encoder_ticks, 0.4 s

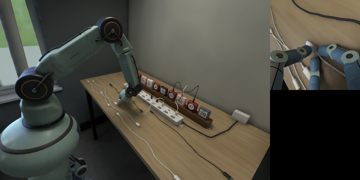R joints 9 47 110 67 51 23, 446 103 18, 1 71 -71, -1 -71 -71, 14, tips 0 -15 147, 13 8 146, -13 7 147. Torso joints 314. Base. Camera 28 -621 556, 53 70 -48, 81 -59 3
2153,2586,3305,2807,2625,2305,14,0,-15,147,13,8,146,-13,7,147,314,0,0,2048

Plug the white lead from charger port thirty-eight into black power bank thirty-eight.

2145,2598,3281,2777,2636,2316,18,0,-15,147,14,10,147,-15,12,148,314,0,0,2048
